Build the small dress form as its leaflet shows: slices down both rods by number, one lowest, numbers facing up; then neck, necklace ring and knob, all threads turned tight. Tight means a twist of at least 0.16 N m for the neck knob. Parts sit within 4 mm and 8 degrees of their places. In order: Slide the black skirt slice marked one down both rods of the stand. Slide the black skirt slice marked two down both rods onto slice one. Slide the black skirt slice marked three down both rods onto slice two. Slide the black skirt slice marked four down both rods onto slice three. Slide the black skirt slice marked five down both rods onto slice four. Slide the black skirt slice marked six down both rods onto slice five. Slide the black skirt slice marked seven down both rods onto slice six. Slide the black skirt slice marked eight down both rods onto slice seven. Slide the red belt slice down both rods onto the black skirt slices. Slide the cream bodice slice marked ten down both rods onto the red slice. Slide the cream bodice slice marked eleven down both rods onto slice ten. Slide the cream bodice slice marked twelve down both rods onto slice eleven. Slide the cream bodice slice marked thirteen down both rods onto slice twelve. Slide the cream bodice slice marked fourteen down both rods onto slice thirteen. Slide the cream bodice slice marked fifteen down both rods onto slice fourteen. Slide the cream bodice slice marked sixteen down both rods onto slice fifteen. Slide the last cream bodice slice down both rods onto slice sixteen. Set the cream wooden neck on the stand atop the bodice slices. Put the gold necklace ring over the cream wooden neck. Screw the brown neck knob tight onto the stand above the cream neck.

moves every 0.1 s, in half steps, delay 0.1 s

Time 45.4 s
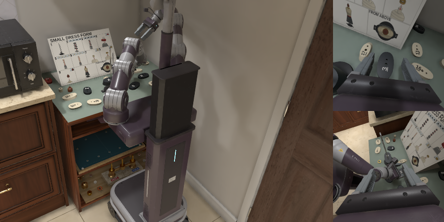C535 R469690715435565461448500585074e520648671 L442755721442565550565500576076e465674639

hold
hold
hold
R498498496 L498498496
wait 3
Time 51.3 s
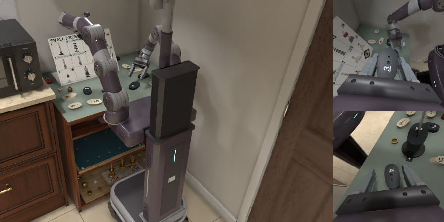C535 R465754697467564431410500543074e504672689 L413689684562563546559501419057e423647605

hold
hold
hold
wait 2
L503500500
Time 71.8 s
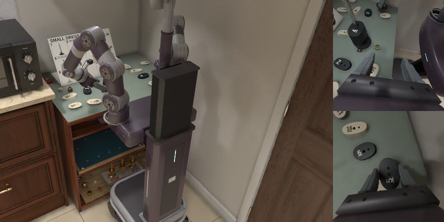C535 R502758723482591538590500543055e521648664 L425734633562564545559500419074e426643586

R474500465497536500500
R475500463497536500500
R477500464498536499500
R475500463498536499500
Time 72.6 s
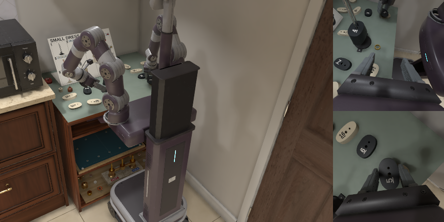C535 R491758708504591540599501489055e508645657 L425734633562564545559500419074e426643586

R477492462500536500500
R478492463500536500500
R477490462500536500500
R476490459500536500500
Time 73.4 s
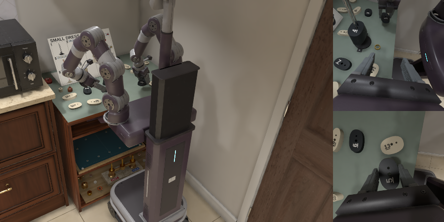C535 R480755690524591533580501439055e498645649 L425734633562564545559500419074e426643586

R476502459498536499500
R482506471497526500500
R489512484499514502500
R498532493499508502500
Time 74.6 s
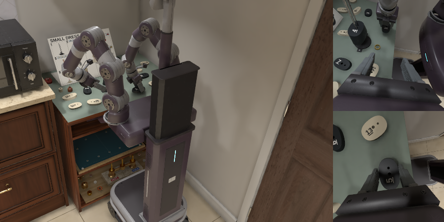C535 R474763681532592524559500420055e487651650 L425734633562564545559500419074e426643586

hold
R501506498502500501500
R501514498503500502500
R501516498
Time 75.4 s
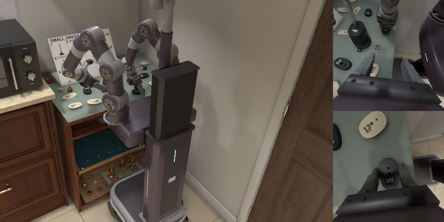C535 R474766681531592525559502419058e485653650 L424734633562564545559500419074e426643586

R503498500500500500500
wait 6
R503500500
hold
hold
hold
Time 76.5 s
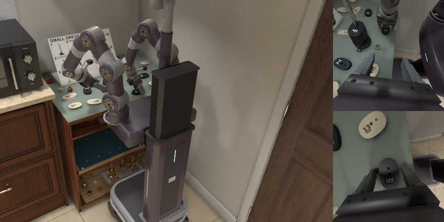C535 R474766681531591526559502419072e485653650 L424734633562564545559500419074e426643586

R501480498 L516502512499500502500
R503460500 L531508529
R512444507 L547512544498500503500
R523436516 L558512555498500503500
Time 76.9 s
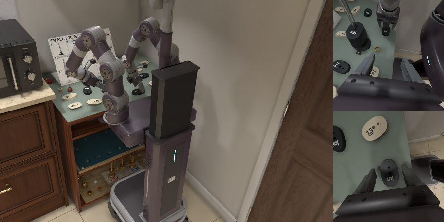C535 R474761681531592526559503419072e487650649 L429736637562565544559499419074e427643587

R540436526 L569514564499500504500
R556440536 L576518569498500506500
R566444542 L579518571498500506500
R570448544500500497500e534488496 L580518570499500504500e527504546
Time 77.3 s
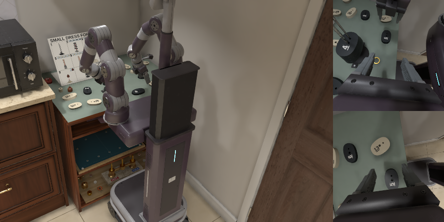C535 R484748687531592525559502419072e500643647 L443740651560569542558499418074e432644594

R570450544498500496500e555482492 L580518567499498504500
R572450544e554486486 L580520567499498504500
R574450542e551488484 L582524567499498504500
R569452538e539488485 L576524562499498504500
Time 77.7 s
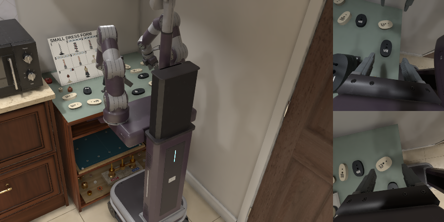C535 R499737697531592524559501419072e512638645 L460745666557572540558499419074e439646604

R552466528500500497500e525492491 L554522542499498504500
R534476519 L532518525
R531476516 L521532516502498501500
R538474519 L516546512499500502500
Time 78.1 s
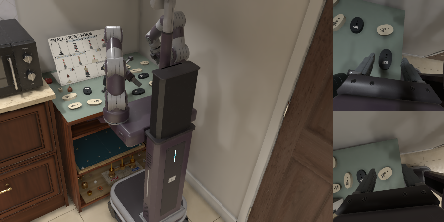C535 R509731703532592523559500419072e519636642 L471750675555574540559500419074e445650612

R529482515 L512532507499500502500
R512492504 L504510501
L500500497
hold
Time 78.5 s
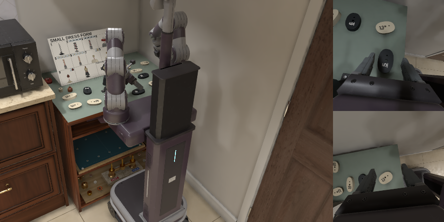C535 R514728705532592523559500419072e521636641 L473756676554575539559500419074e446654617

R498498499501500498500
hold
R500498497
hold
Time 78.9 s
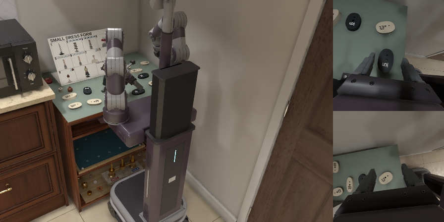C535 R513728705533591524559500419072e521636641 L473756676554574539559500419074e446654617

hold
hold
hold
R498498496
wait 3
L506516505
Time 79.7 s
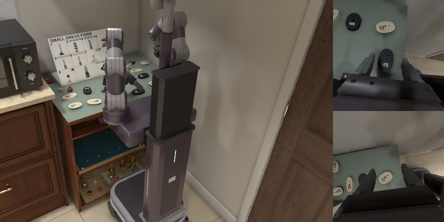C535 R513728705533591524559500419072e521636641 L473756676554574539559500419074e446654617

L513534513500502500500
L515542514500504500500
L511540511
L506532505
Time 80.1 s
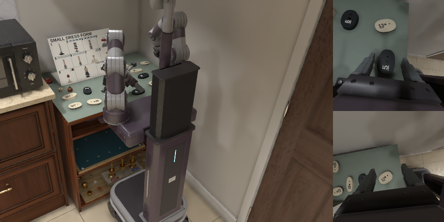C535 R513728705533591524559500419072e521636641 L475762678555575538558499418074e446659622

Re500502500 L503522500e500514520
hold
L500502497
hold
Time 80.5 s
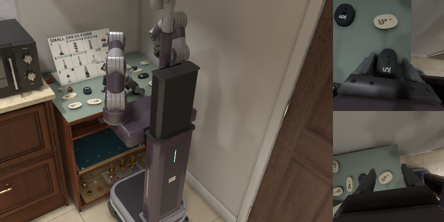C535 R513728705533591524559500419072e521636641 L476768679555575538557500418074e446662626

L500498497500500500460
L501498498500500500460
L501498498500500500460
L500498497502500501490
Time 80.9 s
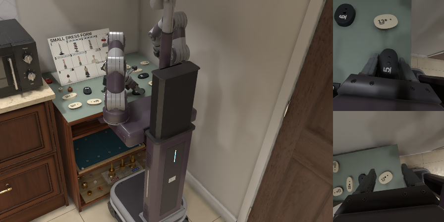C535 R513728705533591524559500419072e521636641 L476768679555575538557499418055e446662626

L498498499502500501490
L500498497500500500490
hold
hold
hold
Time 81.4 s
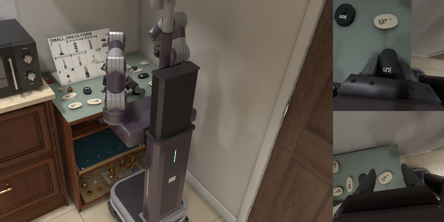C535 R513728705533591524559500419072e521636641 L475768679554575538557500418055e446662626

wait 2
L501480498
L498458499501500498500
L492436497
L485422493504500498500
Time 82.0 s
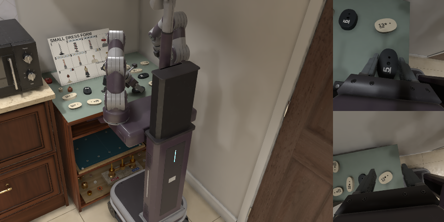C535 R513728705533591524559500419072e521636641 L475762679555574539558500418055e447660624

L475412490505500496500
L467404490
L463402489501502496500
L461402488
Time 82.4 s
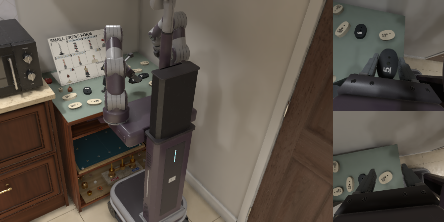C535 R513728705533591524559500419072e521636641 L469743678556572541558501418055e445649612

L460404487501500498500
L459404488
L457404490
L456402494
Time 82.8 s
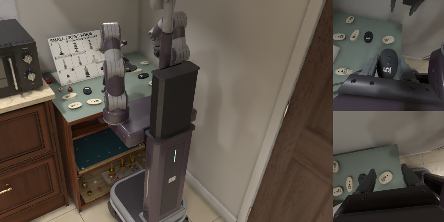C535 R513728705533591524559500419072e521636641 L461723676557571542558501419055e444641600

L453406502
L450408509497500500500
R500498500 L448414515
L442416519499500502500
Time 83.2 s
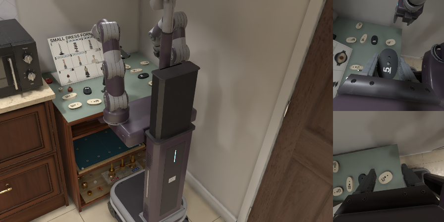C535 R513728705533591524559500419072e521636641 L450703677557572541558500419055e443638593

L432426526498498503500
L428442530498498503500
L443466524499498502500
L463490515499498502500
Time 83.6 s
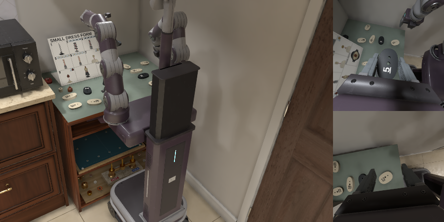C535 R513728705533591524559500419072e521636641 L436689682555574539559500419055e438640598

L477518510
L483536509
L489528504500500500500
L496510499
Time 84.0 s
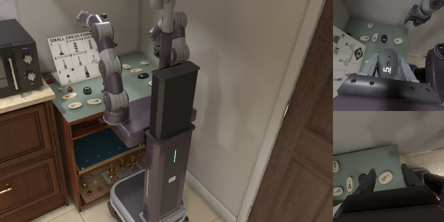C535 R513728705533591524559500419072e521636641 L431694685555574539559499419055e434642602

L500500497
hold
L501498498
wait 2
L502498497
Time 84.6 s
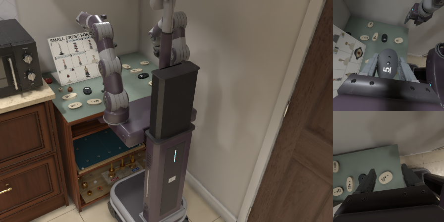C535 R513728705533591524559500419072e521636641 L431694685555574539559499419055e434643603

L504498498500498500500
L504502498
L501506498
L500510497
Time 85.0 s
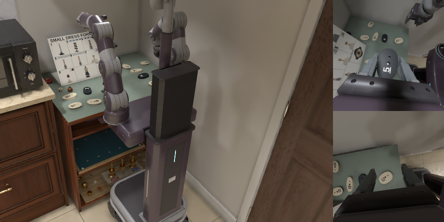C535 R513728705533591524559500419072e521636641 L432695685554574540560499420055e434642603

L500512497
L501508496
hold
L501498498
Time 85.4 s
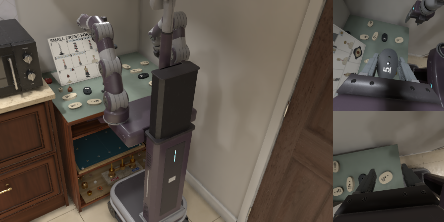C535 R513728705533591524559500419072e521636641 L432697685554574540560499420055e434643603

hold
L501500498
L500512497
L500524497
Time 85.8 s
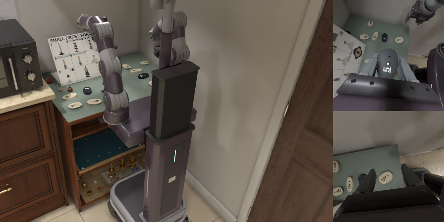C535 R513728705533591524559500419072e521636641 L432698685554574540560499420055e434643603

L500532497
L501538498
L501548498
L501556498
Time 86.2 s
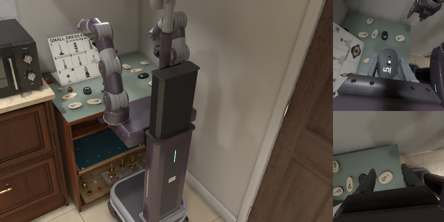C535 R513728705533591524559500419072e521636641 L432706685554574540560499420055e433643604

L500570497
L500578497
L500582497
L498582499
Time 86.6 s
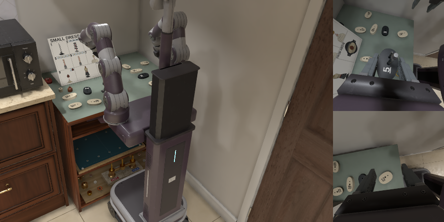C535 R513728705533591524559500419072e521636641 L432721685555574539559499420055e431646608

L498582499
L500580497
L500562497
L501540498
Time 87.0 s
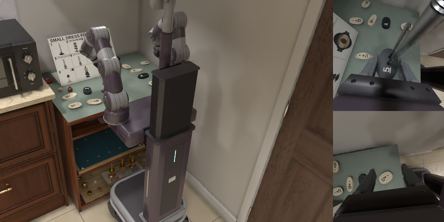C535 R513728705533591524559500419072e521636641 L432739685555574539560499420055e427652614

L501520498
L501510498500500500517
hold
hold
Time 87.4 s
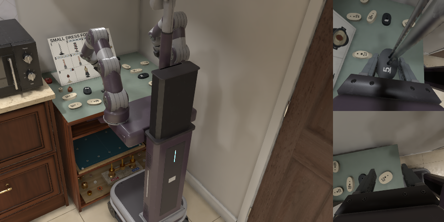C535 R513728705533591524559500419072e521636641 L432743685554574539560499420069e426655616

hold
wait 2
L489482489
L477466477
L472458461499498502500
